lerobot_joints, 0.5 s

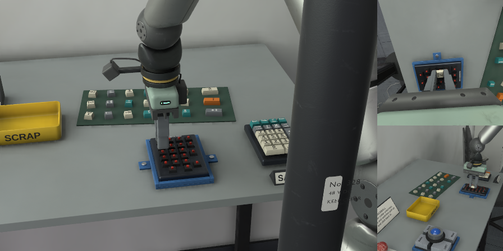R joints -21 38 2 105 -2 37 -65, 512 201 55, 0 0 -100, 100 0 0, 18. Torso joints 514. Camera -424 318 647, 84 -15 -51, -18 -98 0
{"j1.pos": -21.3, "j2.pos": 37.9, "j3.pos": 2.2, "j4.pos": 104.6, "j5.pos": -2.3, "j6.pos": 37.4, "j7.pos": -65.2, "grip.pos": 16, "t1.pos": 514.5}

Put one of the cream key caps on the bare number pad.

{"j1.pos": -21.4, "j2.pos": 39.1, "j3.pos": 2.3, "j4.pos": 104.6, "j5.pos": -2.4, "j6.pos": 36.1, "j7.pos": -65.0, "grip.pos": 12, "t1.pos": 514.5}
